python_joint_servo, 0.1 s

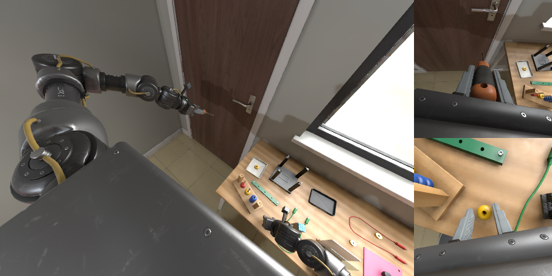R joints 28 33 -87 94 -11 -52 -102, 399 -154 30, 39 16 -91, 37 -93 0, 35. L joints 96 77 -119 116 -20 -19 -85, 553 415 383, 70 -25 -67, -34 -94 0, 32. Torso joints 940. Base. Camera 111 45 869, 50 36 -79, 59 -81 0
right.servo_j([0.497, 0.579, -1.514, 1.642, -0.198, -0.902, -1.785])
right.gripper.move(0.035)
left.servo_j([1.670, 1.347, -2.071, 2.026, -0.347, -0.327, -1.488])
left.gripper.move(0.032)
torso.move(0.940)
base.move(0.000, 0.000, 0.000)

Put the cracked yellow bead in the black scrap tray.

right.servo_j([0.516, 0.612, -1.433, 1.788, -0.376, -1.003, -1.676])
left.servo_j([1.670, 1.348, -2.071, 2.026, -0.346, -0.327, -1.489])
left.gripper.move(0.000)
